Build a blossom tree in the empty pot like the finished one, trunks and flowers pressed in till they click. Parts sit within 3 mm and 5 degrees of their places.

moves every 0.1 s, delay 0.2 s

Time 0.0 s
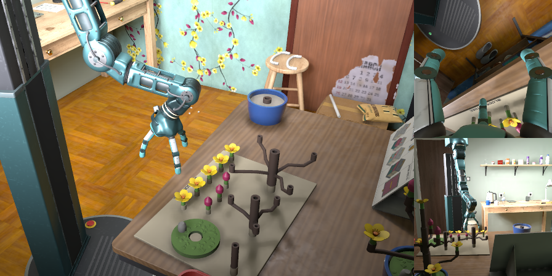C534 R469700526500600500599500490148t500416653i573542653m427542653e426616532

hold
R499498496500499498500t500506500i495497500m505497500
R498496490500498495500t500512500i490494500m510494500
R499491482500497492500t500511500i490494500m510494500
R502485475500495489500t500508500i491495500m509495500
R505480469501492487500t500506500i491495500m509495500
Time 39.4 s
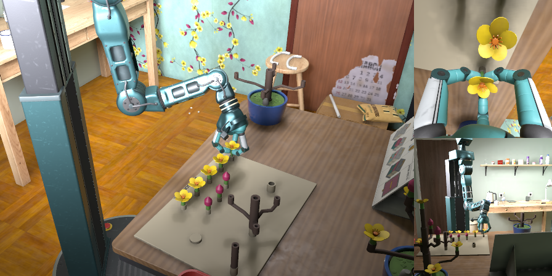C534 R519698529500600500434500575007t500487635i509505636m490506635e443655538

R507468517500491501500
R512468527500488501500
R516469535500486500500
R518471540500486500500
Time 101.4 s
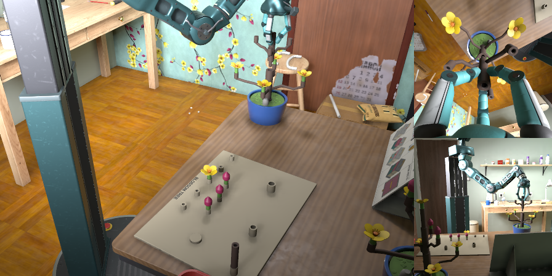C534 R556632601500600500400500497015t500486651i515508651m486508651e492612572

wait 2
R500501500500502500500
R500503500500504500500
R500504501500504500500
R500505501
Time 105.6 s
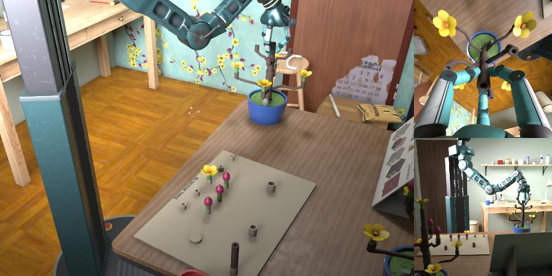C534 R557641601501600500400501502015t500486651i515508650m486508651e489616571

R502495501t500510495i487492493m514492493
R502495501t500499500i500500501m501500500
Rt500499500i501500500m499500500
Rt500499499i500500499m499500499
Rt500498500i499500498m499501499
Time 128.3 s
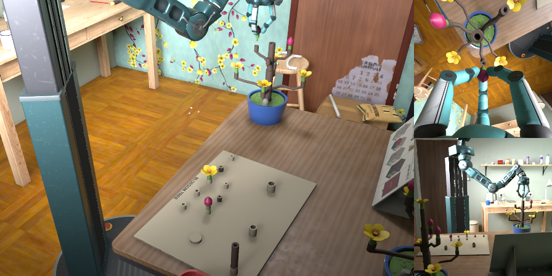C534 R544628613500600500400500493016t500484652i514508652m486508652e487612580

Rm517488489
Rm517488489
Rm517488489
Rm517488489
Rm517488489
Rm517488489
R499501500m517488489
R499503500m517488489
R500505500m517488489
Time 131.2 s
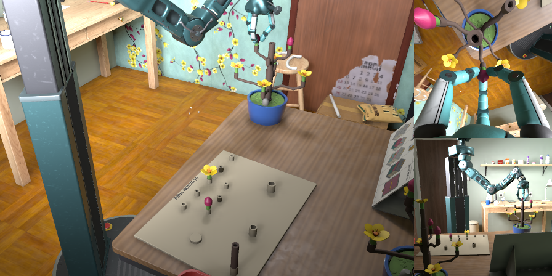C534 R544635613500600500400500493016t500484652i514508652m486508652e485615578

R500499499m516488489
R500498499m516487489
Rm516487489
Rm516487489
Rm516487489
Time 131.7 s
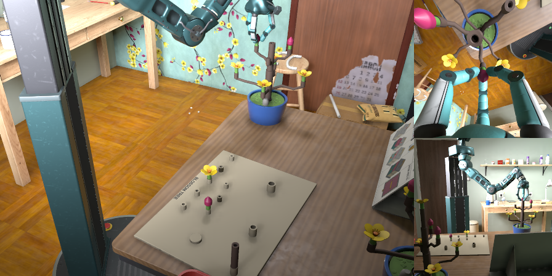C534 R544635613500600500400500493016t500484652i514508652m486508652e485616578

R500498500m516487489
Rt500510495i486492492m512491493
R500497500t500503499i496498498m504497498
Rt500499500i501500500m499500500
R500497499t500499500m499501500
Rt500498499i501501499m499501499
Rt500498499i502501499m499501499
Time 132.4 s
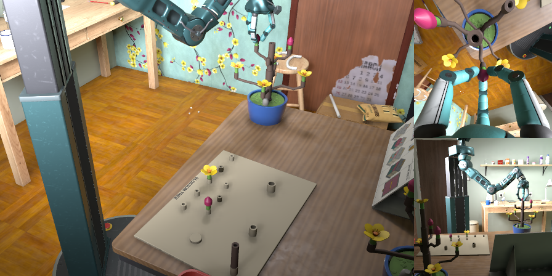C534 R544634613500600500400500493020t500482652i516509652m484509652e485615578

Rt500495500i505503500m496502500
Rm495503501
R500499500t500496501i504502501m496502501
R500493500
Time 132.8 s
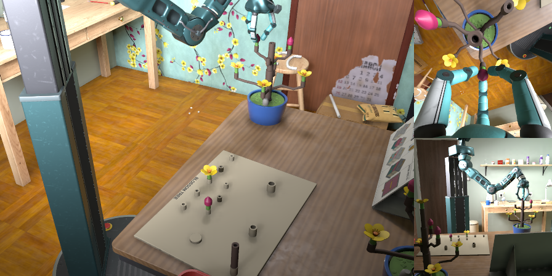C534 R544634613500600500400500493028t500477652i519511652m481511652e485615578

R499486499
R498483493500503500500
R495486484500507500500
R491495471500510500500
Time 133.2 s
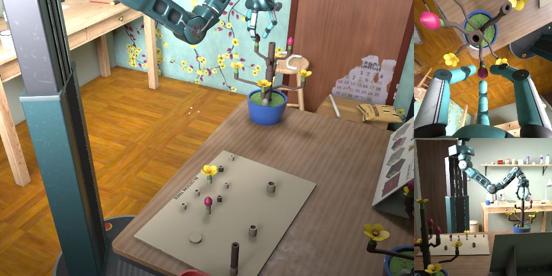C534 R544630612500600500400500494032t500476652i521512652m479512653e486613579

R488506459500512500500
R487515453500514500500
R486521451499515501500
R485524451499516501500
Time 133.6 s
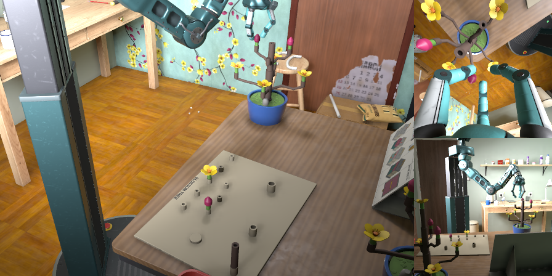C534 R540629598501600501400501510032t500476652i521512652m479512653e484621572

R486525452499516500500
R486526453500515500500
R486527453500515501500
R486526452499516501500
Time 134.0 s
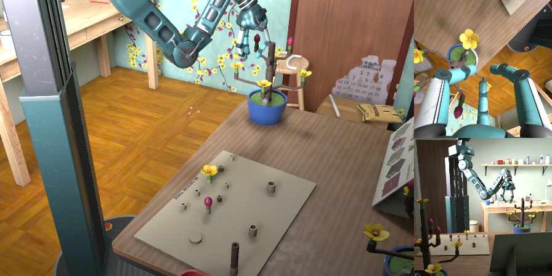C534 R534640577501600500406500533032t500476652i521512652m479512653e475631559

R486525451499516500500
R485524451499515500500
R485523451499515500500
R485522451500515500500
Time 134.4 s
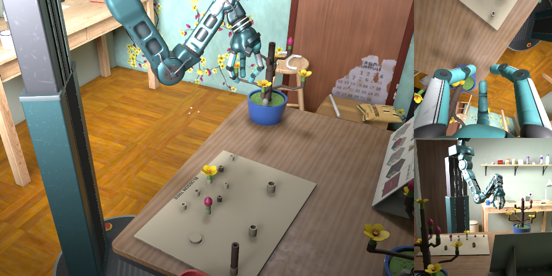C534 R526653553500600500418500557032t500476652i521512652m479512653e465639548

R485521450500516500500
R485519450499516500500
R485518450499515500500
R485517449499515500500
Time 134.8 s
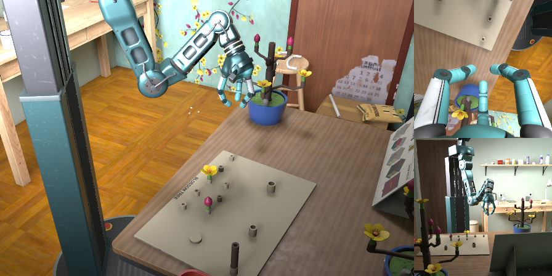C534 R520661534500600501431500573032t500476652i521512652m479512653e455643539

R485516449499516500500
R485515449499516500500
R485514448499515500500
R485514447499515501500
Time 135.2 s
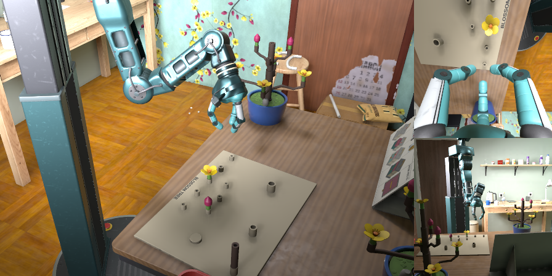C534 R514668512500600501450500587032t500476652i521512652m479512653e448644535

R485514448499515501500
R485515449499515500500
R486516449499516500500
R487518452499515500500
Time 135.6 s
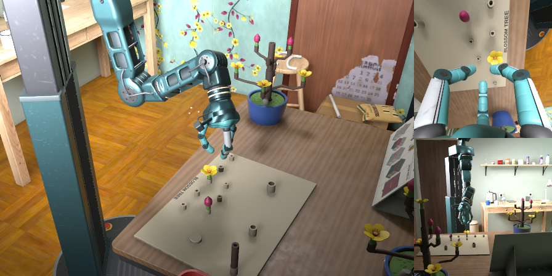C534 R507674489500600501471499596032t500476652i521512652m479512653e448644531

R489520459499513500500
R493520472499510500500
R496517485499507500500
R499511494
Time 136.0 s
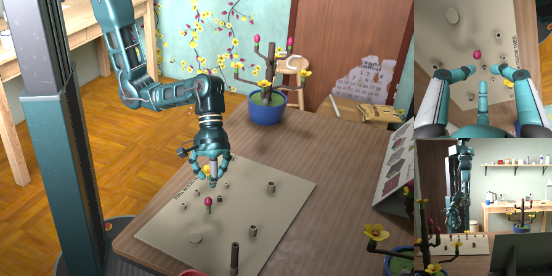C534 R501684469500600501494499600032t500476652i521512652m479512653e450643525

R500505499
hold
R500501500
hold
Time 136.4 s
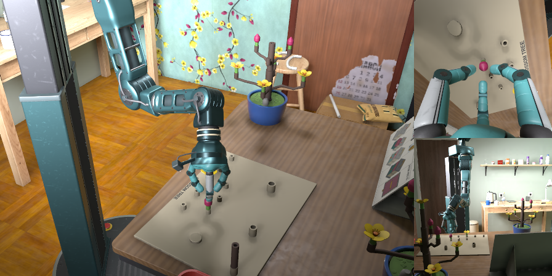C534 R500687467500600500497500600032t500476652i521512652m479512653e449643525

hold
hold
R499505501
R499511501
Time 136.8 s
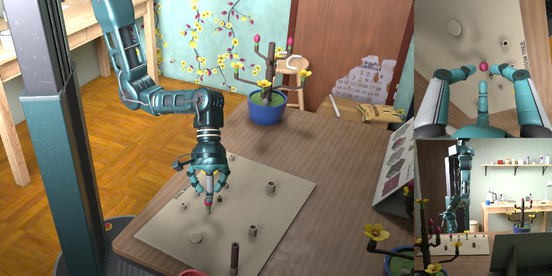C534 R500687467500600500497500600032t500476652i521512652m479512653e449643525

R499515501
R499515500
R500513500
R500510500t500502500i498499500m503499500
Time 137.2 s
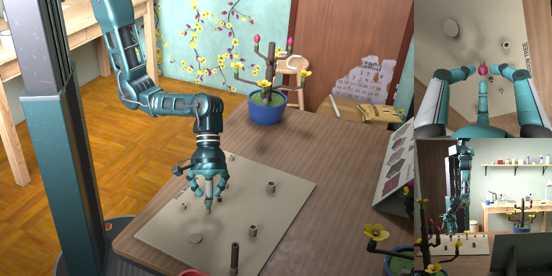C534 R500693467500600500496500600032t500476652i521512652m479512653e448643526

R500506500t500508500i496498500m504497500
R500503500t500505500m505497500
Rt500505500i496498500m505497500
Rt500504500i496498500m505497500
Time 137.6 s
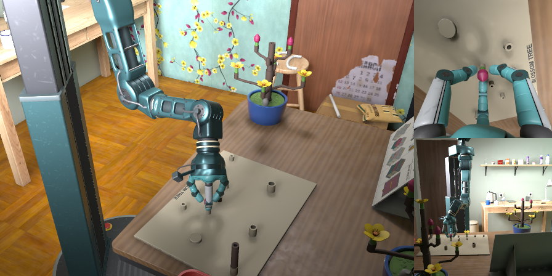C534 R500696467500600500496500600023t500481652i518511652m482510653e448643526

Ri496498500
Rt500503498i496498498m505497497
Rt500508496i490494494m511494493
Rt500513493i484491490m517490489
